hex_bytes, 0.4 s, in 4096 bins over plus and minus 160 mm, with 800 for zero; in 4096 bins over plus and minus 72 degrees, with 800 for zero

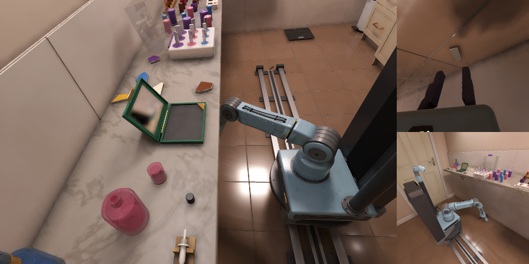R -113 1167 876, -41 88 26, -58 -2 -82, 35. Base. Camera 1261, -9 74 67, 99 12 0

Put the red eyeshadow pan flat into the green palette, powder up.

7D77B2A558057ED7FE824800800800
